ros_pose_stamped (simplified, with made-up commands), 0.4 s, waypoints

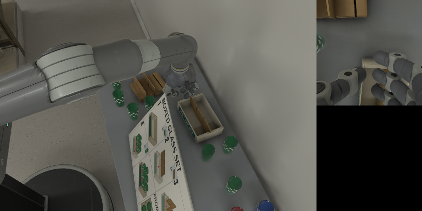R 720 239 118, 7 12 -99, 96 25 10, 8, tips 0 -17 175, 30 15 178, 0 15 178, -30 15 178. Camera 538 -346 964, 9 53 -84, 98 -18 -2
pose: {position: {x: 0.7204, y: 0.2388, z: 0.1181}, orientation: {x: -0.609, y: -0.790, z: -0.069, w: 0.008}}
gripper: {position: 0.0084}
thumb: {thumb_x: 0.0000, thumb_y: -0.0167, thumb_z: 0.1754}
index: {index_x: 0.0303, index_y: 0.0150, index_z: 0.1776}
middle: {middle_x: 0.0000, middle_y: 0.0149, middle_z: 0.1779}
ring: {ring_x: -0.0303, ring_y: 0.0150, ring_z: 0.1775}

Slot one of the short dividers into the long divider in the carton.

pose: {position: {x: 0.6168, y: 0.3469, z: 0.1056}, orientation: {x: -0.574, y: -0.817, z: -0.036, w: -0.025}}
gripper: {position: 0.0085}
thumb: {thumb_x: 0.0000, thumb_y: -0.0166, thumb_z: 0.1754}
index: {index_x: 0.0303, index_y: 0.0151, index_z: 0.1775}
middle: {middle_x: 0.0000, middle_y: 0.0150, middle_z: 0.1778}
ring: {ring_x: -0.0303, ring_y: 0.0151, ring_z: 0.1775}
